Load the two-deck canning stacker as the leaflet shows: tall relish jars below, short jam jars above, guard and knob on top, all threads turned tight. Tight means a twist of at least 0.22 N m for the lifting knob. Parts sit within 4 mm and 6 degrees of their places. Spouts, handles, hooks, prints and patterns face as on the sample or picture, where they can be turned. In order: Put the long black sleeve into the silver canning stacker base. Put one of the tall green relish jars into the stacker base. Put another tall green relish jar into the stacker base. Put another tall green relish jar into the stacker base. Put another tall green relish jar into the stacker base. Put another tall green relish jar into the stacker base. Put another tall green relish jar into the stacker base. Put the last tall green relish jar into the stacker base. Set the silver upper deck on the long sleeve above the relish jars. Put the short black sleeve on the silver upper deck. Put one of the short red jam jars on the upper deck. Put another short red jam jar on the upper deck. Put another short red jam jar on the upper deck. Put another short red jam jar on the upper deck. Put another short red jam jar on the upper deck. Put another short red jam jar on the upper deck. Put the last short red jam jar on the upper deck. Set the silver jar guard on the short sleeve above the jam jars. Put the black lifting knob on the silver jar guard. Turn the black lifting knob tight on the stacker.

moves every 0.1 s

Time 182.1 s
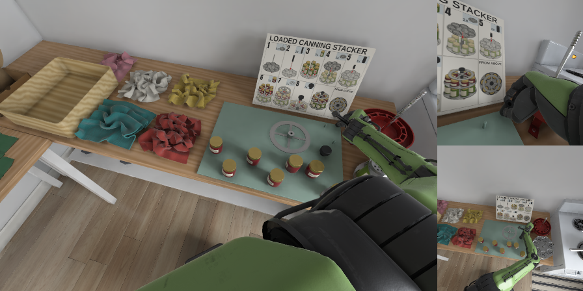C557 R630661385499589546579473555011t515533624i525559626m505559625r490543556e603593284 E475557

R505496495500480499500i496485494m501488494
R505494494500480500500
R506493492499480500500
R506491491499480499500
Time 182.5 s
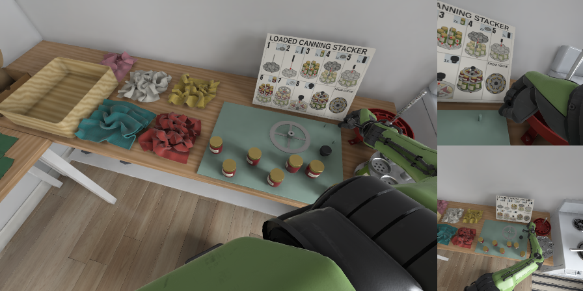C557 R631659382487589543560473575012t516532624i525559626m507559625r490543556e608586282 E475557

R507489490498480499500
R508487488498481499500
R509486486497481499500
R509485484496481498500
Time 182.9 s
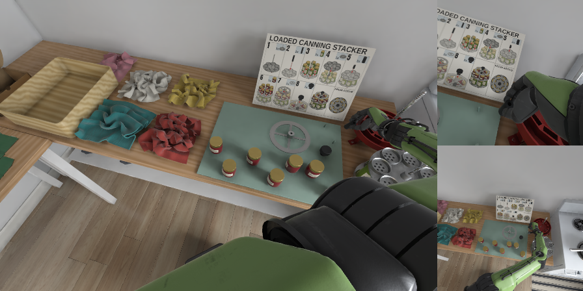C557 R635654377478591535537475589012t516532624i525559626m507559625r490543556e611578283 E475557

R509484481496480498500
R510483478495480499500
R511482474495481499500
R512481472494481498500
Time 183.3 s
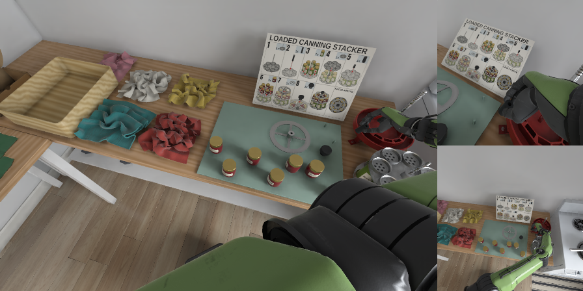C557 R639647367472594522510480598012t516532624i525559626m507559625r490543556e613571285 E475557

R512479469494481498500
R513478466494481499500
R513475465494481499500
R512472464494481499500
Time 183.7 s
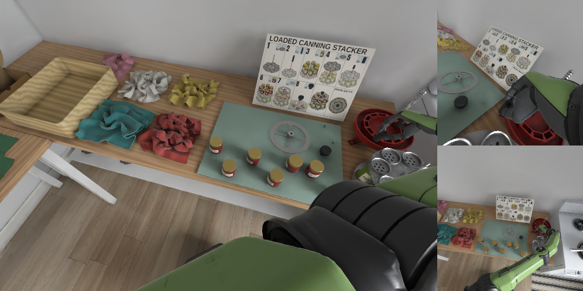C557 R644638353471596506483489598012t516532624i525559626m507559625r490543556e614566286 E475557

R511468463494480499500
R510466462495480499500
R508462462495480499500
R506461462496481500500
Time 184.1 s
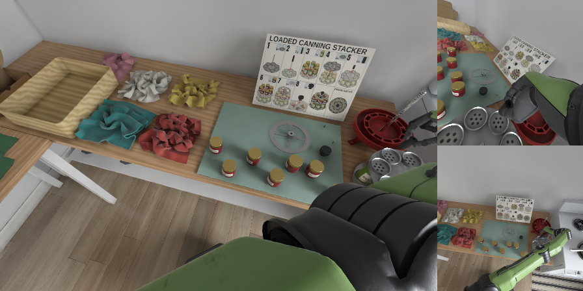C557 R649623337474596492457496590012t516532624i525559626m507559625r490543556e614562288 E475557

R504461462496482500500
R503466463497483500500
R504478467498487499500
R505492473499492499500
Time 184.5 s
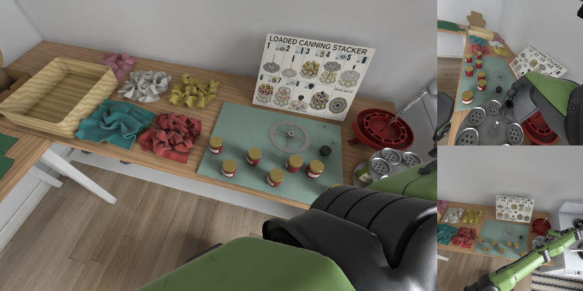C557 R651611322477596484439499579012t516532624i525559626m507559625r490543556e614561288 E475557

R504503483499497499500
R502508492
R501507498
hold
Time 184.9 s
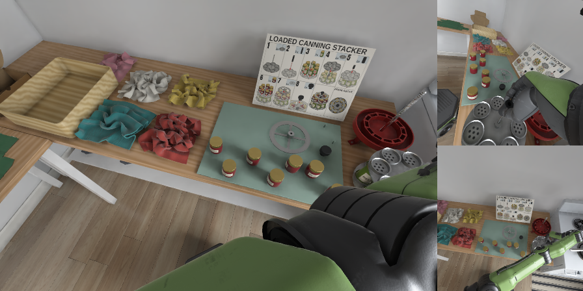C557 R652614319478596483438500579012t516532624i525559626m507559625r490543556e614562286 E475557

Rt501522492m499489494
hold
R500500500
hold
hold
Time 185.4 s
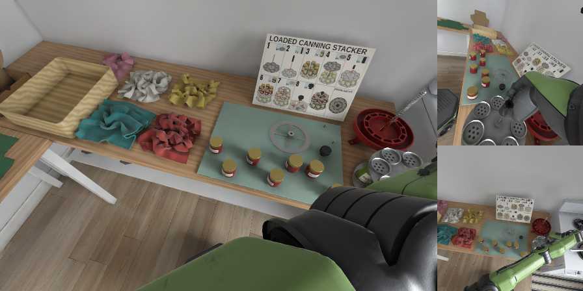C557 R652614319478596483438500579012t516532624i525559626m506559625r490543556e614562286 E475557

R499500500502498500500
R499501500504495499500
R499503499506492498500
R499504499508489498500
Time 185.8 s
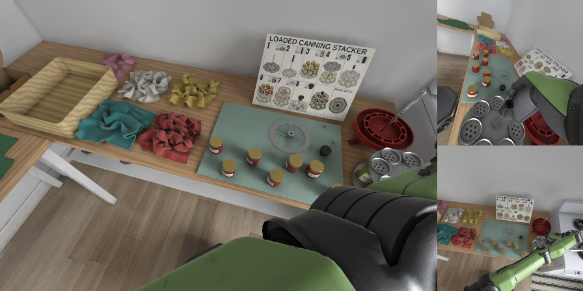C557 R652615319481597488432496573012t516532624i525559626m506559625r490543556e614562286 E475557

R498504499509487497500
R498504499508487497500
R498504499506489498500
R499503499505492498500
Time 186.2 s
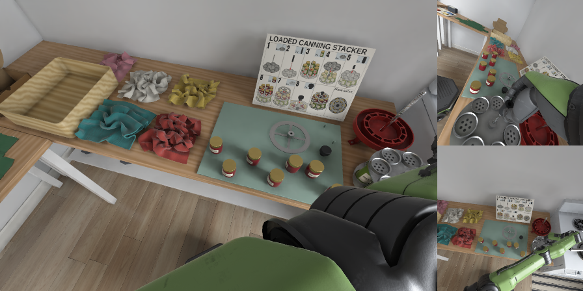C557 R652617319486599495420492560012t516532624i525559626m506559625r490543556e615562286 E475557

R500503500
R500504500
R499503500
R499501501
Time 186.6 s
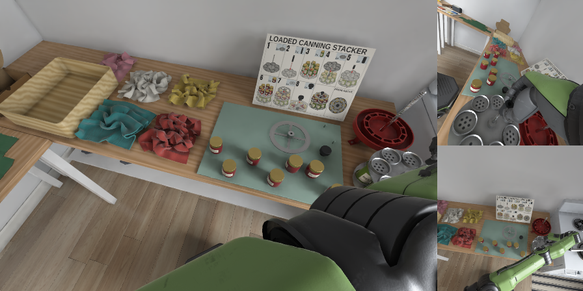C557 R652618319487599497419491558012t516532624i525559626m506559625r490543556e615562285 E475557

R499500500500499500500
R499500499500498500500
hold
R500500499500500500500
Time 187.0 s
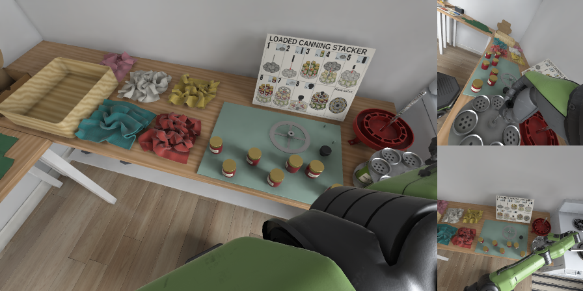C557 R652618319487599497418491557012t516532624i525559626m506559625r490543556e615562285 E475557

R501500499500502500500
R502500500500503500500i496484493
hold
R500500501500501500500
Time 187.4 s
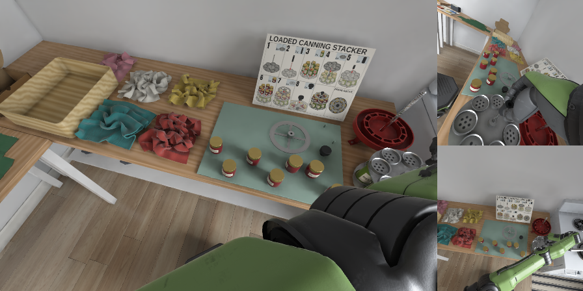C557 R652618319487599497420491559012t515532624i524559625m506559625r490543556e615563285 E475557

R499502501
R499503500
R499502499500499500500
hold
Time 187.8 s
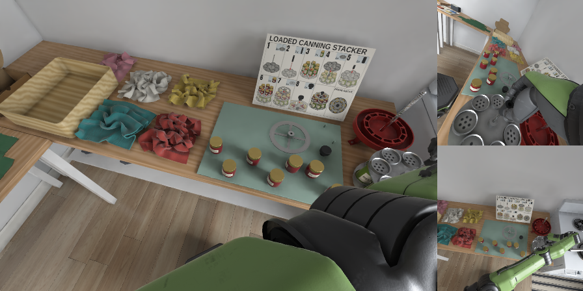C557 R652619319487599497419491559012t515532624i524559625m506559625r490543556e615563285 E475557

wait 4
R500500501
hold
hold
hold
R500505500500501500500
R500510500500503500500
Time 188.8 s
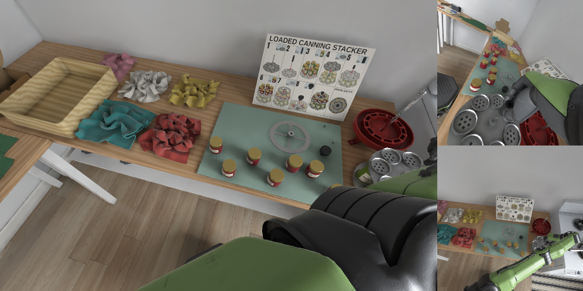C557 R652620320487599497420492559012t515532624i524559625m506559625r490543556e615563285 E475557

R499514499500504501500
R500516500500504500500
R500520500500506500500
R500523500500508500500
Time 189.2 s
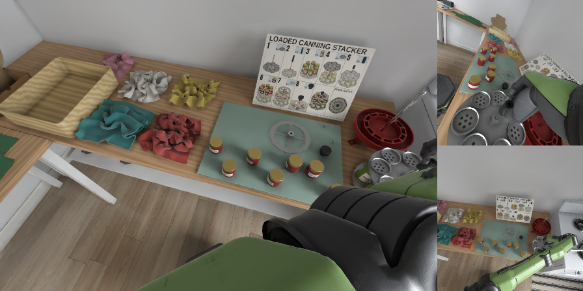C557 R652627320487599498424492564012t515532624i524559625m506559625r490543556e615564283 E475557

R500523499500508500500
R500519500500507500500
R500514500500505500500
R500509500500503500500t502517495i497488496m500491496
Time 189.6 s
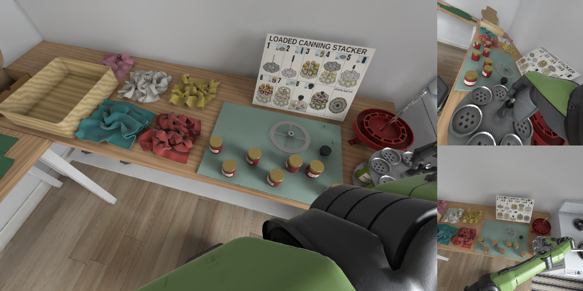C557 R652635319486599499431491572012t515532624i524559625m506559625r490543556e616567280 E475557

Rt501506499i499496499m500497499
Rt500499500i500501500m500501500
Rt500498500i500502500m500502500
Rt500497500i500503500m500504500
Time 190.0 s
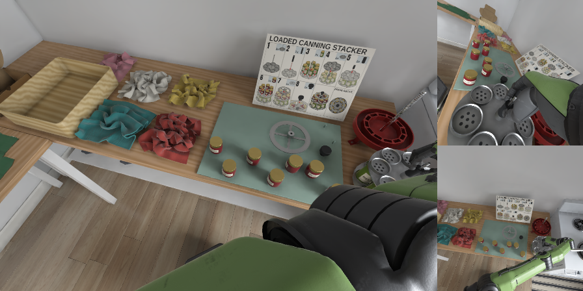C557 R652636319487599499431491572016t515529624i524561626m506560625r490543556e616567279 E475557

Rt500497500i500504500m500504500
R500500500t500494500i500508500m500509500r500498504
Rt500497500m500507500r500499505
Rr500499505
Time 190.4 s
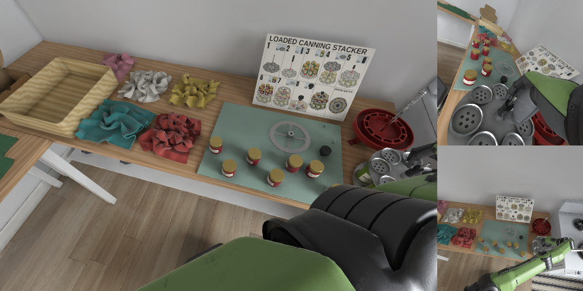C557 R652636319487599499431491572029t515524624i524568626m506568625r490541559e616567279 E475557

Rr500499506
Rr500499505
Rr500499504
hold
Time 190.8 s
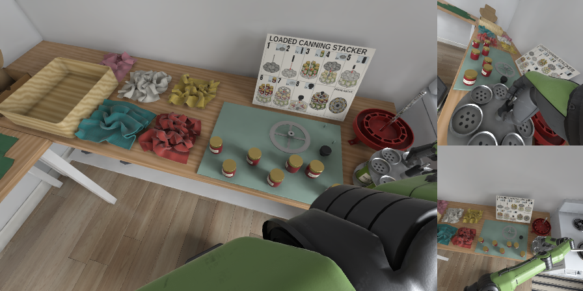C557 R652636319487599499431491572030t515525624i524569626m506569625r490540565e616567279 E475557

hold
R500498500
R500493500e500495500
R500485500e500487500
R500478500e500480500
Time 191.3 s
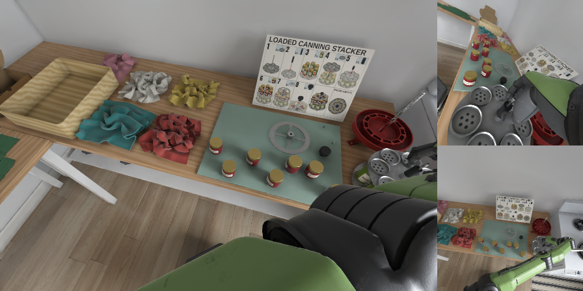C557 R652635319486599499431491572030t515525624i524569626m506569625r490540566e615567280 E475557

R499473500e500477501
R499473500e500477501
R499476500e500477500
R499477500e500478500
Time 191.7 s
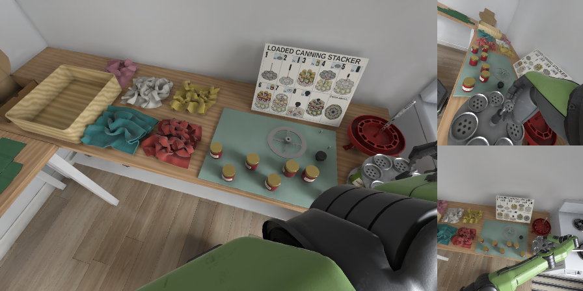C557 R652634319486599499431491572030t515525624i524569626m506569625r490540566e616567280 E475557

R499477500e500478500
R499477500e500478500
R499477499e500478500
R499478499e500478499
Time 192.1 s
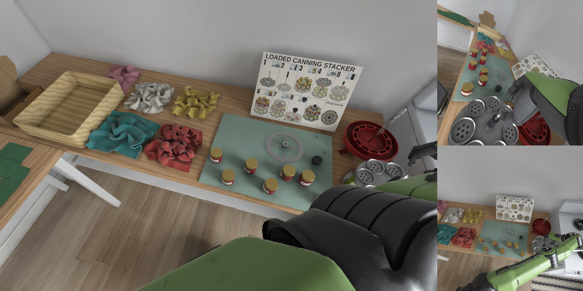C557 R652634319486599499431491572030t515525624i524569626m506569625r490540566e616567280 E475557

R499483499e500478498
R499490500e500486498
hold
hold
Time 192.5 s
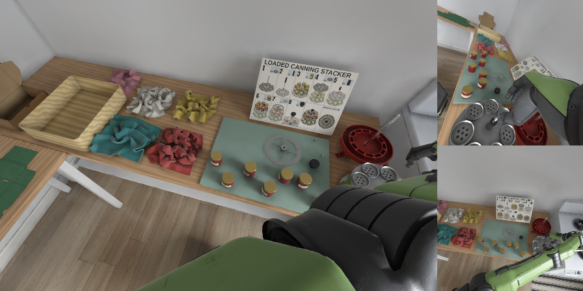C557 R652636319486599499431491572030t515525624i524569626m506569625r490540566e616567280 E475557

R501500500
hold
Rt500499500
R498503501500501501500t500491500i500509500m500509500
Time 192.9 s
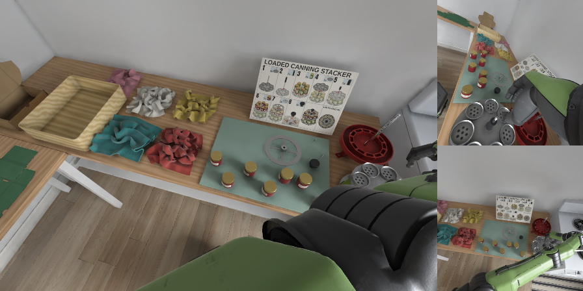C557 R652636319487599499431491572031t515524624i524570626m506570625r490540566e616567279 E475557

R494510502500503502500t500484500i500515500m500515500
R488520503500505504500m500514500
R481528504500506506500
R474533506500507507500
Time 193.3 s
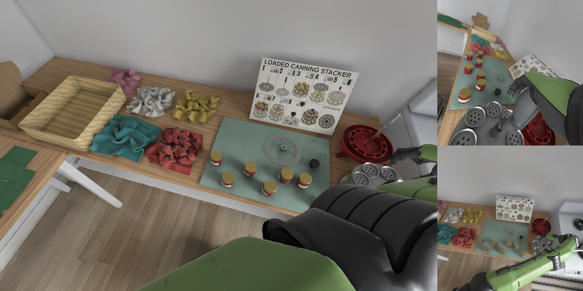C557 R645645321480598500438487577060t515509624i524584626m506585625r490540566e616569277 E475557

R468536508500508508500
R464536510500509509500
R461535510500509509500
R459531511500508509500
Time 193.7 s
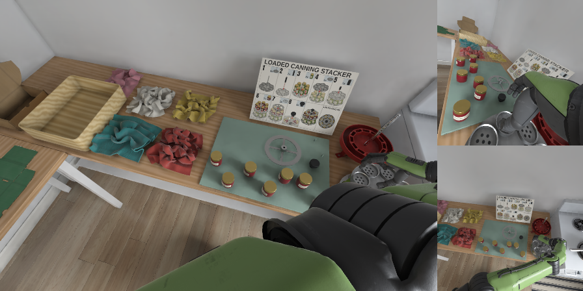C557 R630660325468595503449480584061t515509624i524584626m506585625r490540566e615575273 E475557

R457528512500508509500
R456526513501507508500
R455523513501507508500
R453520514501506507500
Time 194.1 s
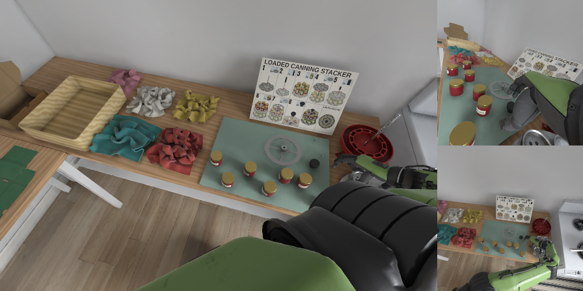C557 R611670330457590507461474588061t515509624i524584626m506585625r490540566e614581269 E475557

R452517514501506507500
R451515514502506507500
R450512514502506506500
R449509514502506505500
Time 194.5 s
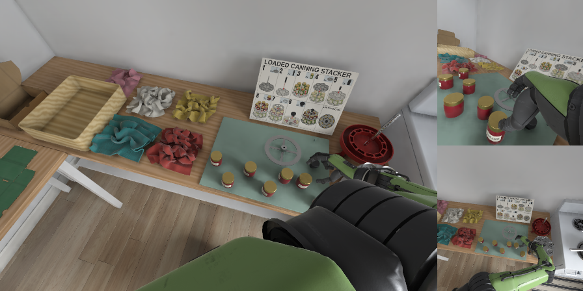C557 R590675337450586513471469591061t515509624i524584626m506585625r490540566e611588265 E475557

R449507514502505505500
R448505514503505504500
R448503513503506503500
R447500512503506501500
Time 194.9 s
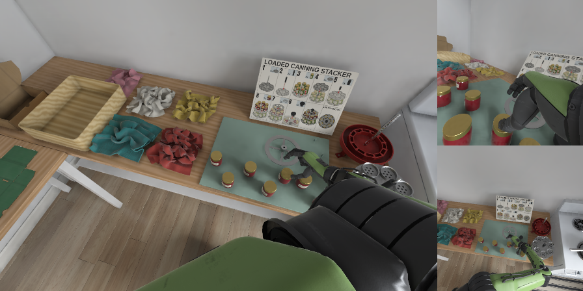C557 R569678342447582520481465591061t515509624i524584626m506585625r490540566e607596261 E475557

R447499510502506500500
R447498510502507499500
R446496509501507497500
R447494506500507494500
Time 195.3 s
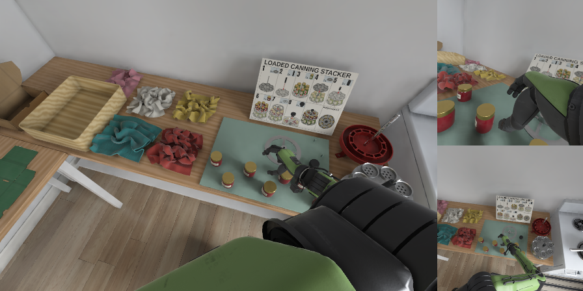C557 R547677347452583528489463592061t515509624i524584626m506585625r490540566e599606256 E475557

R448491502499507493500
R452489499498506492500
R456487495497505490500
R459486491495504489500
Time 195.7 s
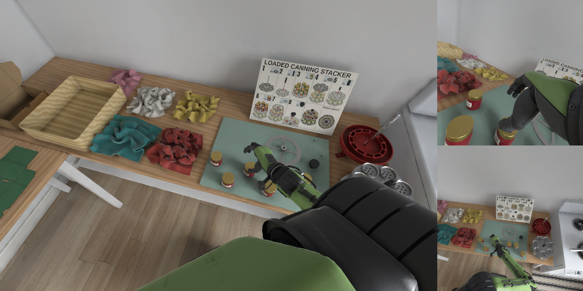C557 R528672346465589529492467594061t515509624i524584626m506585625r490540566e587617251 E475557

R462485487494503489500
R465487482492501489500
R467491478490499490500
R472502479491497491500
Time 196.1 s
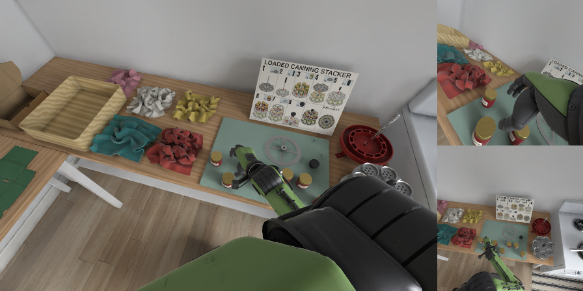C557 R514668339479596518489480597061t515509624i524584626m506585625r490540566e570626245 E475557

R479514485493496494500
R488519492495497497500
R494516496
R498510498
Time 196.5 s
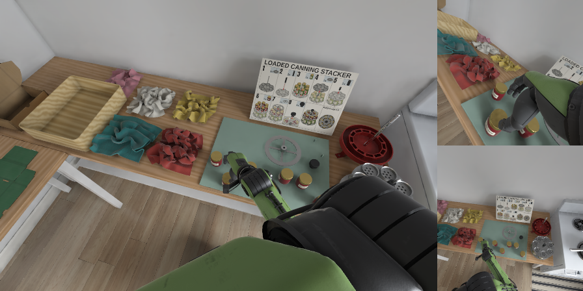C557 R510674336483598512484486598061t515509624i524584626m506585625r490540566e560629243 E475557

R499505499500500500500
hold
hold
R500500500
R500505499500500500500
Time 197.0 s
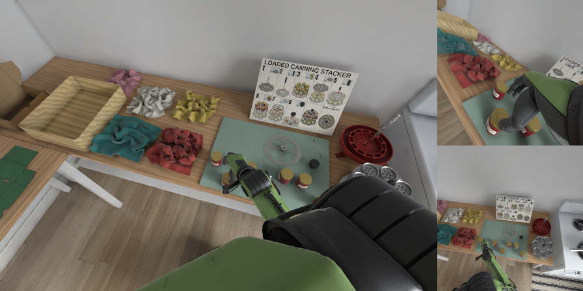C557 R510675335483598511484486598061t515509624i524584626m506585625r490540566e560630242 E475557

R501512497
R501521497500499500500
R500526499
R500525500
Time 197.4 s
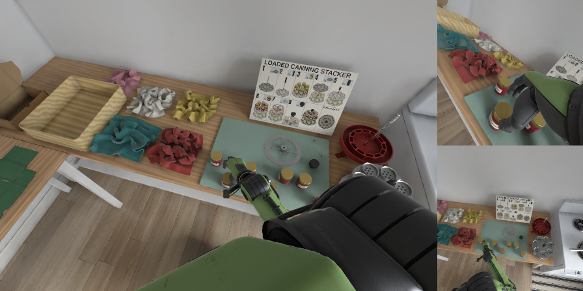C557 R510683335483598511483486598061t515509624i524584626m506585625r490540566e558630242 E475557

R500520500
R500515500
R500510500
hold
